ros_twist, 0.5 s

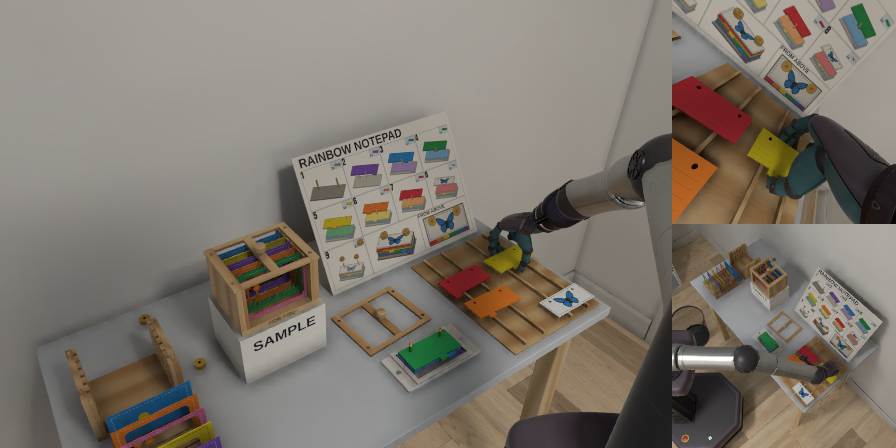R 756 54 25, 0 0 -100, 75 66 0, 55, tips 15 10 124, 23 80 125, 7 80 125, -10 40 62, -21 39 56. Base. Camera -268 314 811, 81 10 -57, 12 -99 -1

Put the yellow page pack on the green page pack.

twist: {linear: {x: 0.000, y: 0.000, z: 0.052}, angular: {x: 0.00, y: 0.00, z: 0.00}}
gripper: {position: 0.040}
thumb: {thumb_x: 0.000, thumb_y: 0.000, thumb_z: 0.000}
index: {index_x: 0.000, index_y: 0.000, index_z: 0.000}
middle: {middle_x: 0.000, middle_y: 0.000, middle_z: 0.000}
ring: {ring_x: 0.000, ring_y: 0.001, ring_z: -0.002}
little: {little_x: 0.000, little_y: 0.002, little_z: -0.002}
cmd_vel: {linear: {x: 0.000, y: 0.000}, angular: {z: 0.000}}
